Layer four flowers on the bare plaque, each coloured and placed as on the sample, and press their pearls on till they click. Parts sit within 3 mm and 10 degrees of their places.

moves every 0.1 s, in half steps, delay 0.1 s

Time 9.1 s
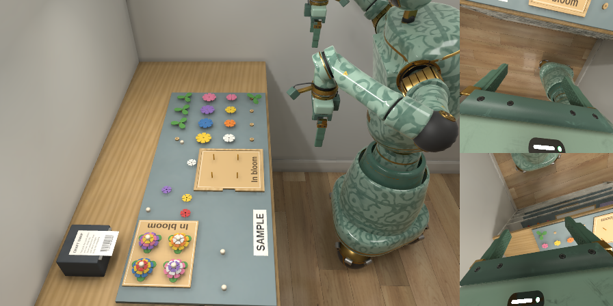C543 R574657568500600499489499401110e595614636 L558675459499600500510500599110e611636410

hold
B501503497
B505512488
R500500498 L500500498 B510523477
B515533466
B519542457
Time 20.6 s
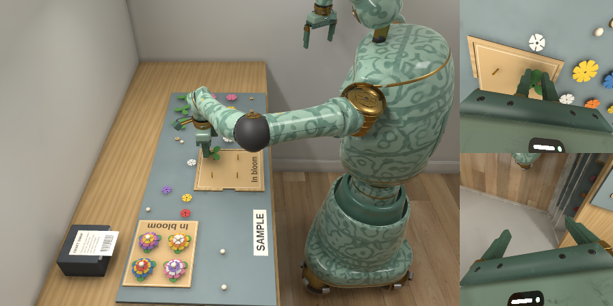C543 R587681604500600500411500454110e650640636 L475720487499600502501498600022e511647425

L502514500
L502524500
L500530498
L500526498
L502514500
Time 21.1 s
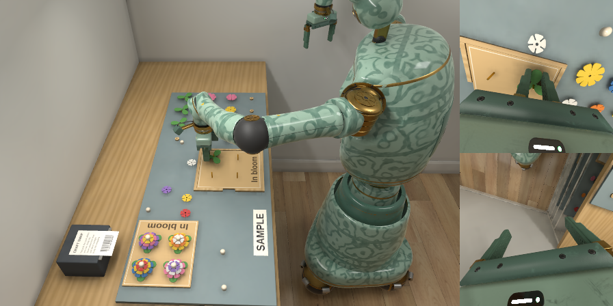C543 R587681604500600500411500454110e650640636 L474725487500600502501498600022e511649425

hold
hold
L500500500500500500510
L500500500500500500508e498494504
hold
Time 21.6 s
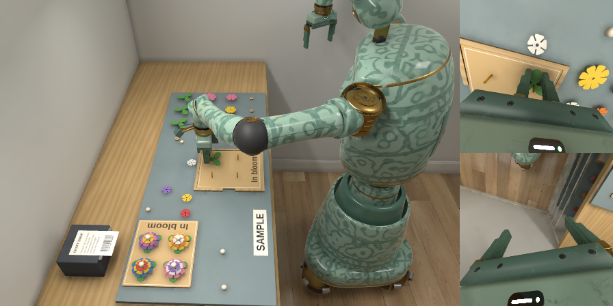C543 R587681604500600500411500454110e650640636 L475727487499600502501498600024e510650425

hold
L500494498
L500482498
L502466500
L502452500
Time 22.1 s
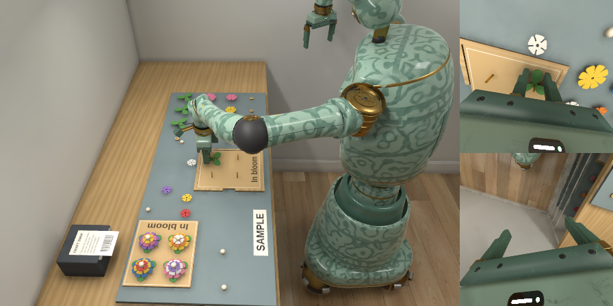C543 R587681604500600500411500454110e650640636 L474726487499600502501498600030e510648425

L500452522
L497460562
L495474595498500498538
L496488605
L496496605498502500500
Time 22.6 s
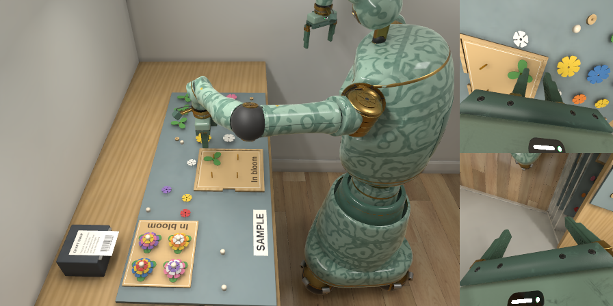C543 R587681604500600500411500454110e650640636 L474715498500600502501498600038e508644435

L496498603
L496502601
L495508597500500502500
L496516581
L497524562500500502500
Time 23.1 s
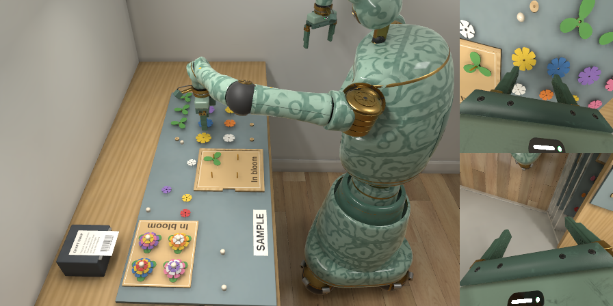C543 R587681604500600500411500454110e650640636 L473716526501600500502500600068e506646462

L497524542
L498518524
L499510510500500502500
L500504504
L500500500500500500500
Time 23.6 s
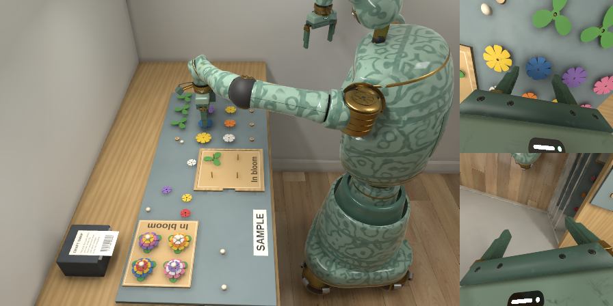C543 R587681604500600500411500454110e650640636 L473721537500600500502500600068e508651474

hold
hold
hold
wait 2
L498510502500504500500
L496522504500506502500e503510512
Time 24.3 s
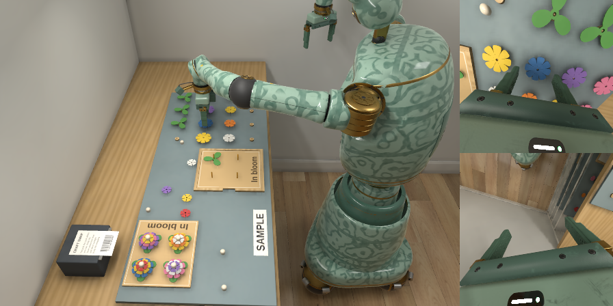C543 R587681604500600500411500454110e650640636 L473721537500600500502500600068e508651475

L498526504e503510510
L500520500
L502514498
L500506498
L500502500
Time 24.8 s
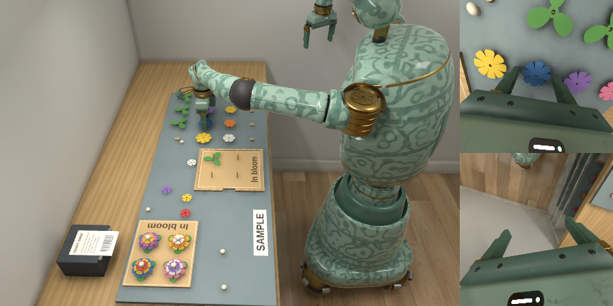C543 R587681604500600500411500454110e650640636 L472726538499600500504500600068e508654477

hold
hold
L502498500500500500486
hold
hold
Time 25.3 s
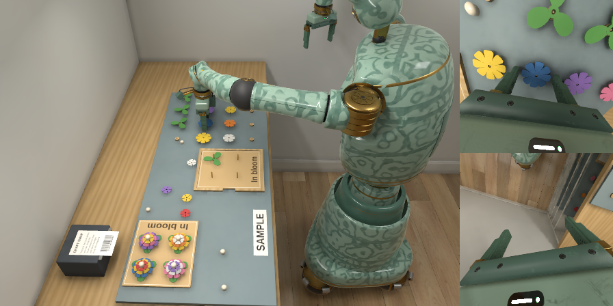C543 R587681604500600500411500454110e650640636 L472727538499600500504500600068e509654477

hold
L500496498
L500484498500500500496
L502468496
L506454473500506500500
L510448445500512500500
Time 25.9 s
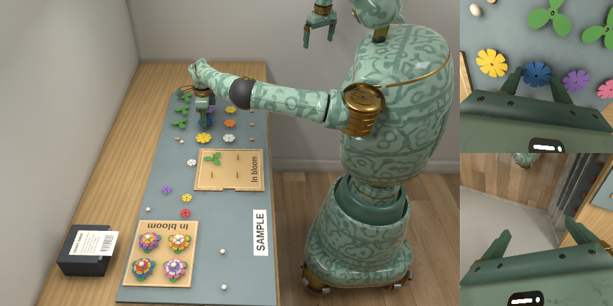C543 R587681604500600500411500454110e650640636 L472724537499600500504500600057e508652476

L514458423500514498500
L517474414500514498500
L517490410500516498500
L517496408500516498500
L517500408500516498500e507494411
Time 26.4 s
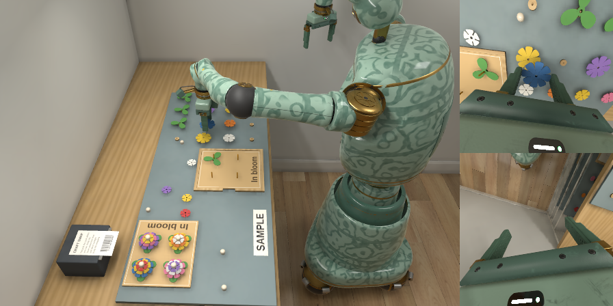C543 R587681604500600500411500454110e650640636 L475715521499600500515500599057e506644453

L517500410498516498500e513494415
L517504412498516498500e516504419
L516508421500516498500e518508424
L513514435500516498500
L510516449498514498500
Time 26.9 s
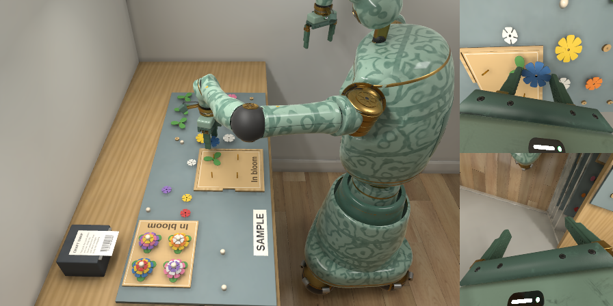C543 R587681604500600500411500454110e650640636 L479716495499600501531500595057e510644430

L507512467498510500500
L503508482
L501504492500502500500
hold
hold
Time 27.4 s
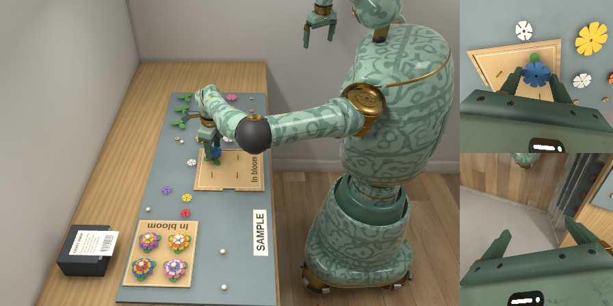C543 R587681604500600500411500454110e650640636 L481719487499600500539500592057e512647423

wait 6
L502500500498500500500
L500504500498500502500
L500506498498500502500
L502508498
L502510500
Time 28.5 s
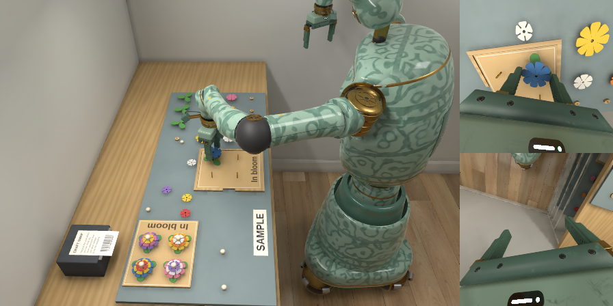C543 R587681604500600500411500454110e650640636 L480720487499600499539502592057e512647423

L500512500
L500518500
L500524498
L502520498
L502510500
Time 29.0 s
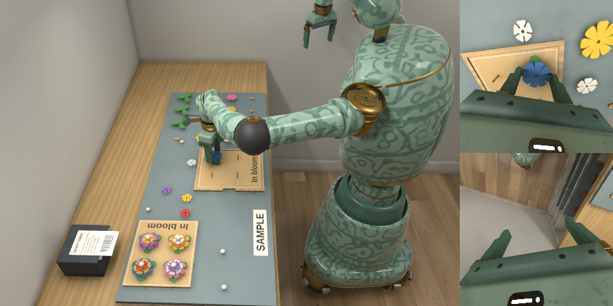C543 R587681604500600500411500454110e650640636 L480724487499600498539502592057e511649424

L500502500
L500500500
hold
hold
L502500500500500500510
L502500500500500500508
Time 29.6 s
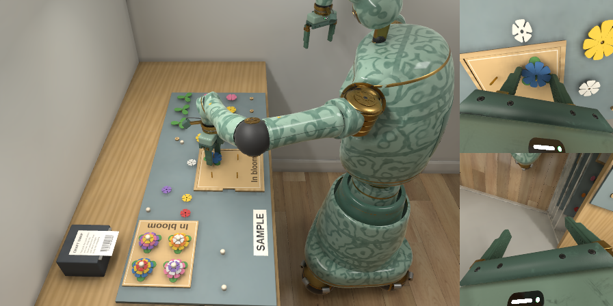C543 R587681604500600500411500454110e650640636 L480726487499600499539502592057e511650424

hold
hold
L500492500
L500484500
L500472500
